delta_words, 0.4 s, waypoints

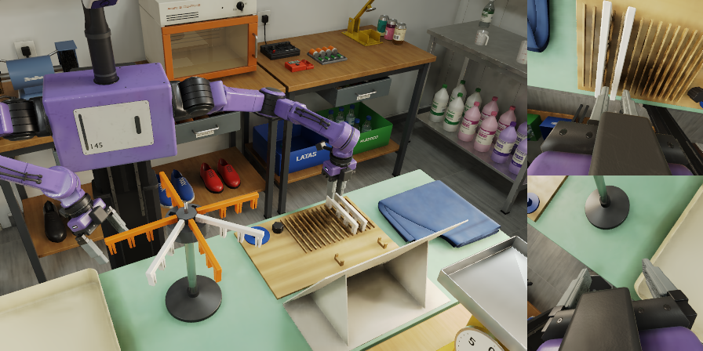R -361 875 848, 53 83 -17, -32 1 -95, 94. L 262 917 1148, 0 100 0, -89 0 -46, 24. Base. Camera 1006, 2 60 80, 100 -3 0

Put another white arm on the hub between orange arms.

R right 0 L down 36 tipaway 0 B500500500
